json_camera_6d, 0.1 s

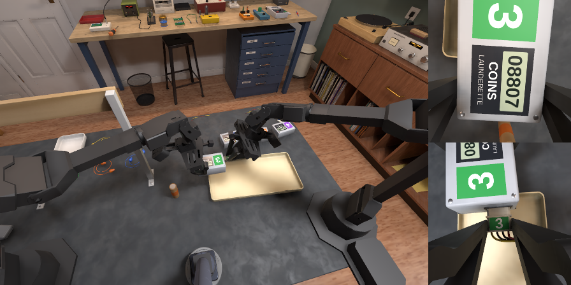R 54 46 645, -47 65 59, -15 -72 68, 22. L -39 74 633, 23 63 74, 18 72 -67, 60. Camera 664, 0 -65 -76
{"right": {"position": [0.054, 0.046, 0.645], "rotation": [-0.871, -0.227, -0.436, -0.151, -0.721, 0.676], "gripper": 0.022}, "left": {"position": [-0.039, 0.074, 0.633], "rotation": [0.955, -0.290, -0.054, 0.180, 0.718, -0.672], "gripper": 0.060}}

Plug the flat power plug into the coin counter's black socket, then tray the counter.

{"right": {"position": [0.052, 0.046, 0.645], "rotation": [-0.871, -0.227, -0.436, -0.151, -0.721, 0.676], "gripper": 0.017}, "left": {"position": [-0.039, 0.074, 0.633], "rotation": [0.955, -0.290, -0.054, 0.180, 0.718, -0.672], "gripper": 0.050}}
